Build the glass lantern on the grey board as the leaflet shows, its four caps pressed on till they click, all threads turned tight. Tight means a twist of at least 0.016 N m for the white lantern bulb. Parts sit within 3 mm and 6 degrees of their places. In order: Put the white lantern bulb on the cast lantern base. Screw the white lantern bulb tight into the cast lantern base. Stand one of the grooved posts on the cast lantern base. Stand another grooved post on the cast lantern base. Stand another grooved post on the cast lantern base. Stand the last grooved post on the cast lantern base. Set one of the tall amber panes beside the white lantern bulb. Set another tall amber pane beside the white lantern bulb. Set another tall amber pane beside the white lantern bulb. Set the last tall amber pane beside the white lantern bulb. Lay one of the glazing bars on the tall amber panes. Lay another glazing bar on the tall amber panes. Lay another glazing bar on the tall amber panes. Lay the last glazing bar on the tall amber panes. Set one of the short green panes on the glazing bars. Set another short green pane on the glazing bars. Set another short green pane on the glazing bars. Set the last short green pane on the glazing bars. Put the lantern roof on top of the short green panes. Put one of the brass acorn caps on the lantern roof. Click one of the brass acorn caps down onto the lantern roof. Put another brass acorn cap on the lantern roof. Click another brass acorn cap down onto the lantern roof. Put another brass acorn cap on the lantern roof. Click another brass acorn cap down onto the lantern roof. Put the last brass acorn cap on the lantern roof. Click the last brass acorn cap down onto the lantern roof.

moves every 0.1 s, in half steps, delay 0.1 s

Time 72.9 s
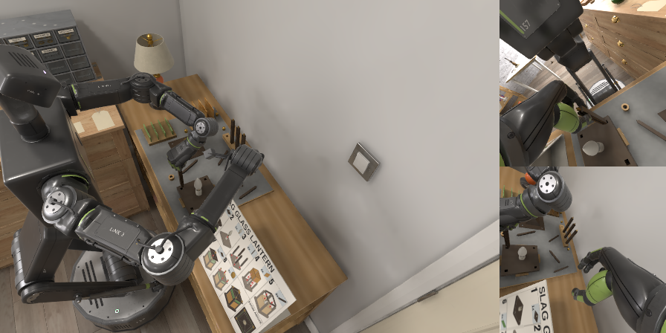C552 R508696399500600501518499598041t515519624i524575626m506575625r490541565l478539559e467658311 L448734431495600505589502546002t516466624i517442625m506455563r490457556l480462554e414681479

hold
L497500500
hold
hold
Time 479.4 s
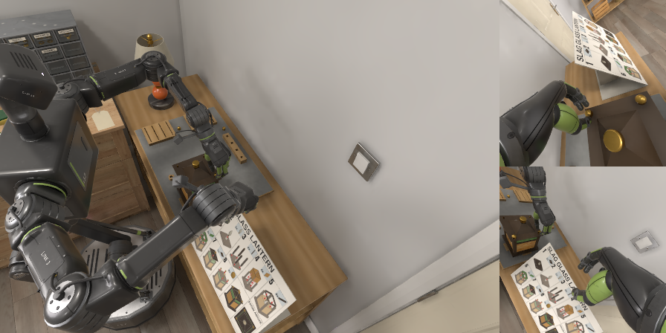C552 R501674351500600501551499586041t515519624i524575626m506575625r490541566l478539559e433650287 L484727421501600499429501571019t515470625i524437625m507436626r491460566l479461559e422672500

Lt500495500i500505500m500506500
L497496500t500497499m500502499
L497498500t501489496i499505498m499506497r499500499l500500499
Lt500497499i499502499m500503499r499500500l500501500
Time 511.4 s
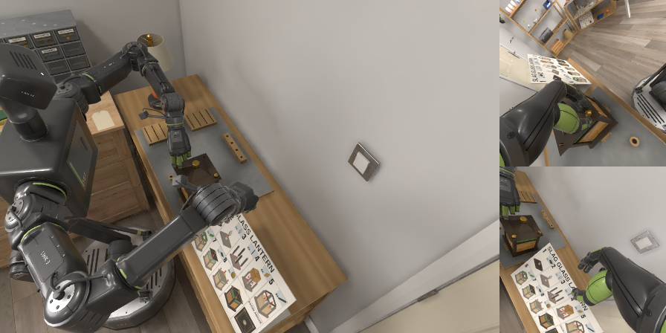C552 R501674351500600501551499586041t515519624i524575626m506575625r490541566l478539559e433650287 L446727431499600499475500597019t515470625i523436625m506436625r491460566l478461560e401674518

L497500500
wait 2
Lt500494500i500505500m500505500
hold
Lt500494500i500506500m500505500
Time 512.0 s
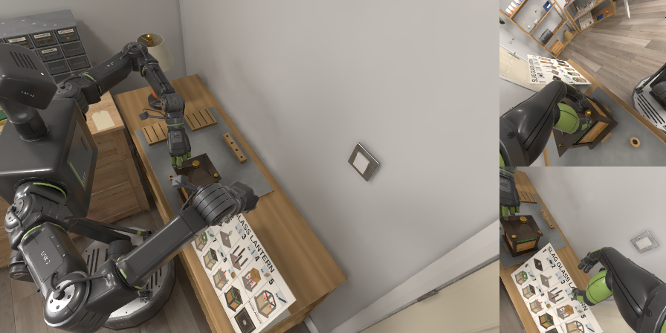C552 R501674351500600501551499586041t515519624i524575626m506575625r490541566l478539559e433650287 L446728431499600499475501597017t515469625i523437626m506437625r491460566l478461560e401674518

Lt500496499i500502499m500502499
Lt501489496i499506498m500505498r499500498l501500498
L497500500t500496498i500502499m500502499r499500500l501500500
L497502500t501492497i500504499m500504498r500500498l500500498
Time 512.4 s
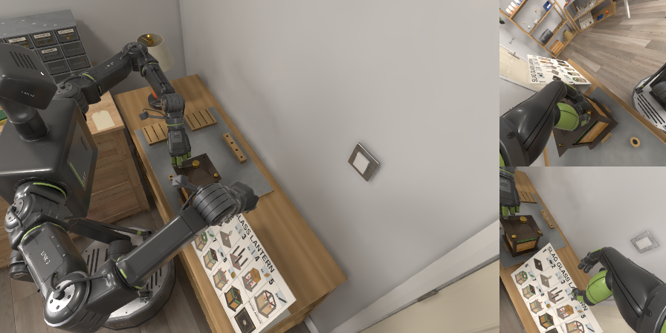C552 R501674351500600501551499586041t515519624i524575626m506575625r490541566l478539559e433650287 L446727431499600499475501597003t515461624i523443625m506443625r490460565l478461559e401674518

Lt500496499m500502499r500500497l500500497
Lt500497500i500501500
L497502500t500497499i500501500r500500497
Lt500496499m499503499r500499498l501499498
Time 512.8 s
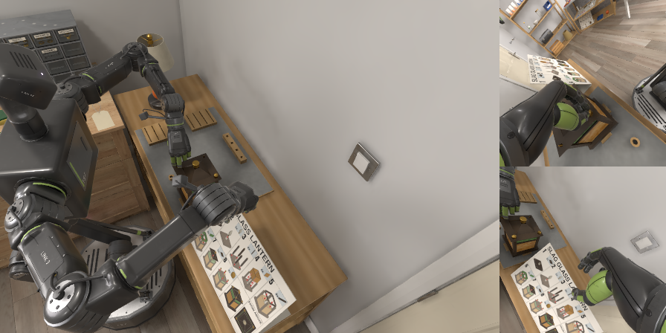C552 R501674351500600501551499586041t515519624i524575626m506575625r490541566l478539559e433650287 L446728431499600499475501597000t516457622i523446624m507444624r490460562l479461556e401675518

Lt500495498i499502499r500499498l501499498
Lt501494498i499502499m500504499r500499498l500499498
Lr500499497l500500498
Ll500500498
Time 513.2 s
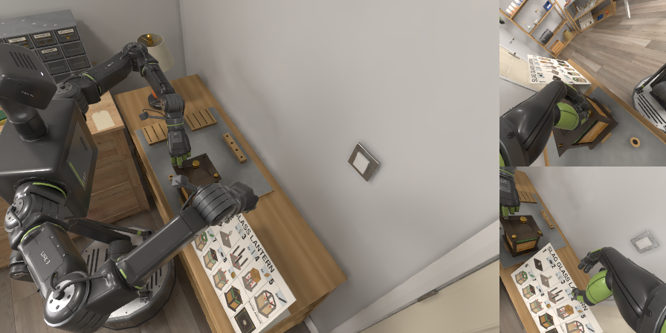C552 R501674351500600501551499586041t515519624i524575626m506575625r490541566l478539559e433650287 L446728431499600499475501597000t515457622i523446624m506444624r490459560l479460554e401675518

Lt500495498r500499498l500499498
L497502500t500496499m500503499
Lt500497499i500501500r499499499l500499499
Lm499502499r499499499
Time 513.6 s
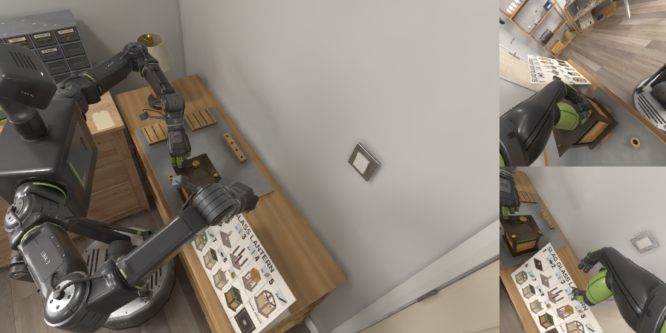C552 R501674351500600501551499586041t515519624i524575626m506575625r490541566l478539559e433650287 L446728431499600499475501597000t516457623i523446624m507444624r490458557l478459552e401675518

Lt500498499
Lm500501499
Lm500502500
hold
L497502500t500497499m500502499
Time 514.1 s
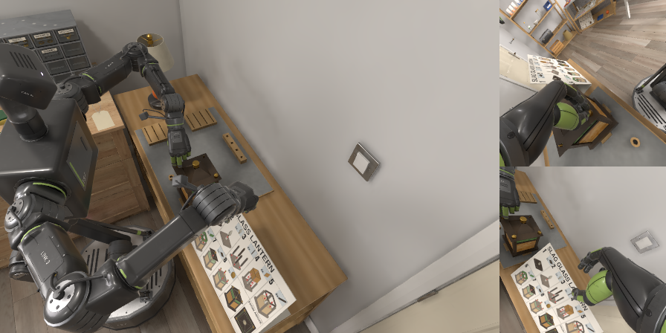C552 R501674351500600501551499586041t515519624i524575626m506575625r490541566l478539559e433650287 L446728431499600499475501597000t516457622i523446624m506445624r490457556l478458551e401675518

L497508500m500502499
L497512500
L496516502
L496518502t500498500m500501500
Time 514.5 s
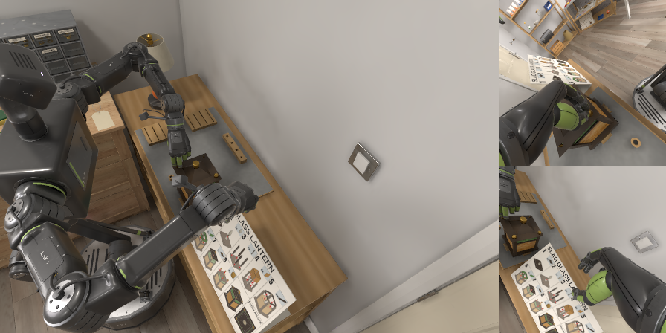C552 R501673351500600501551499586041t515519624i524575626m506575625r490541566l478539559e433650287 L446728431500600499475501597000t516458622i523446624m506445624r490457556l478458551e401675518

Lr500500501l501500501
L496518502
L496520502i500501500r500501502l501501501
Ll500501501
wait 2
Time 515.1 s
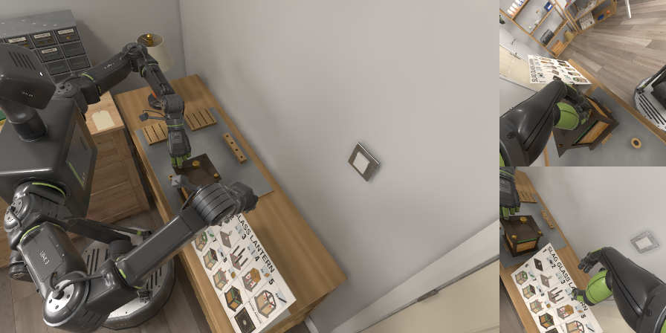C552 R501674351500600501551499586041t515519624i524575626m506575625r490541566l478539559e433650287 L447728431500600498475502597000t516457623i523445625m506445624r490458558l478459553e401675518

L497492500502500501500t500499500i500501500
L496480502t500501500i499500500m500501500
L497458500t500503500i500497500m500497500
L500440503500498500500t500513501i501488500m500488501r500500502l500500502
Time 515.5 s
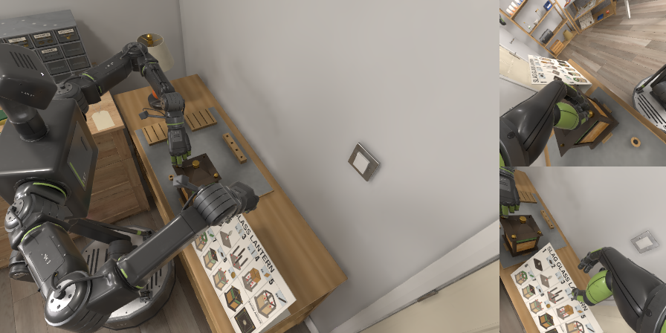C552 R501674351500600501551499586041t515519624i524575626m506575625r490541566l478539559e433650287 L447726431499600499475501597000t516458623i523446625m506446624r490458558l478459553e401674518

L513448518500486500500t499514502r500500504
L528470538500468500500i500491501m500491501l501502503
L529486567500440500500t499506500r500500503l501502503
L520494587502418501500t500503500r500500502l501501504e429486531
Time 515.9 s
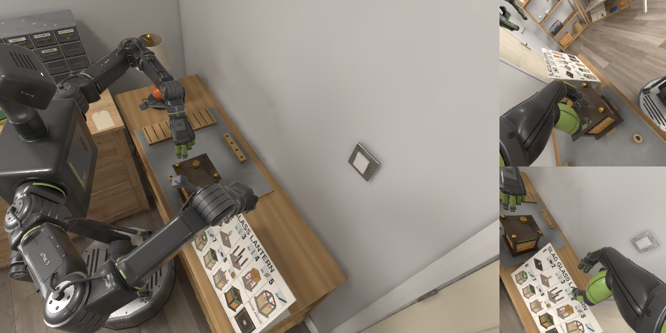C552 R501673351500600501551499586041t515519624i524575626m506575625r490541566l478539559e433650287 L451717437499600499458501591023t515471624i524434625m506433625r490459562l478461556e398671519

L508496596501406498500r500500502
L497500593501406498500r500500502
L492504593501404498500
L489506591503404500500r500501501
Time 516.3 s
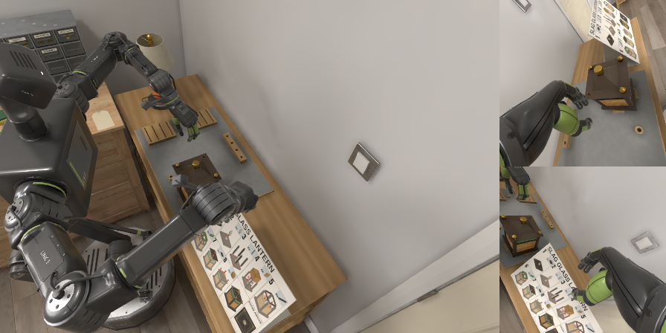C552 R501673351500600501551499586041t515519624i524575626m506575625r490541566l478539559e433649287 L453717458499600499409500542026t515474624i523433626m506433625r490459565l479461559e381670525

L487512590502404501500r500501501
L484516590503404500500
L480518589503404500500e496502499
L479522591503404500500e503500500
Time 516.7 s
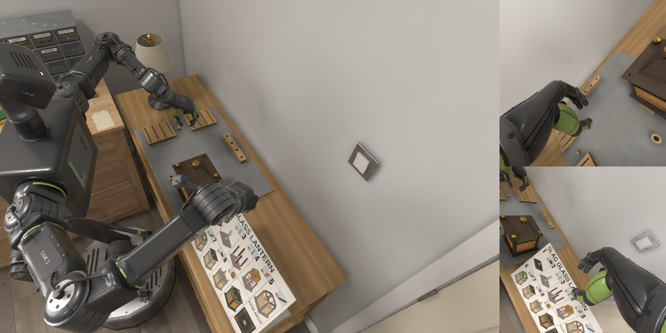C552 R501674351500600501551499586041t515519624i524575626m506575625r490541566l478539559e433650287 L450720478500600499405499470026t515474624i523433626m506433625r490460566l479461559e373672527

L477526587503406500500e511502499
L472532586502404501500
L470540586502404501500
L467548586503406503500
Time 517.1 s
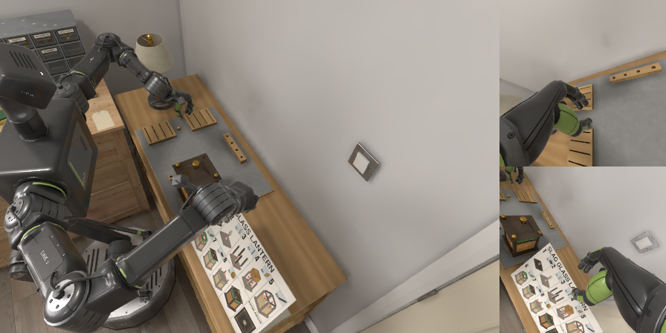C552 R501673351500600501551499586041t515519624i524575626m506575625r490541566l478539559e433650287 L446725495501600499442499419026t515474624i523433626m506433625r490460566l479461559e373672527

L462558582503406503500
L459568577502410501500
L455582569502420501500e512516497
L455590556502432501500
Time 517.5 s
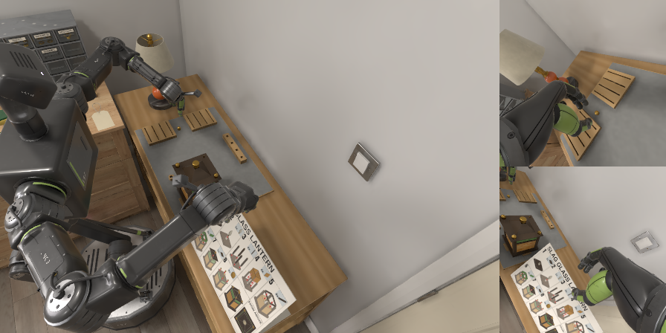C552 R501674351500600501551499586041t515519624i524575626m506575625r490541566l478539559e433650287 L439738514500600499509499400026t515474624i523433626m506433625r490460566l479461559e375676527

L459590539503452500500
L460590524502468501500
L470570509500484500500
L482544501501494498500
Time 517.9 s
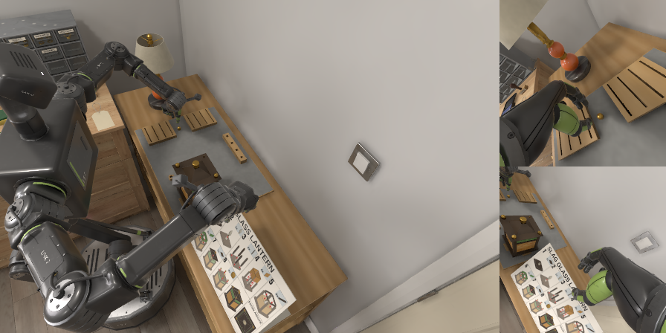C552 R501673351500600501551499586041t515519624i524575626m506575625r490541566l478539559e433650287 L429761524499600500548500412026t515474624i523433626m506433625r490460566l479461559e377681526

L491520498
L497504497500500500500
hold
hold
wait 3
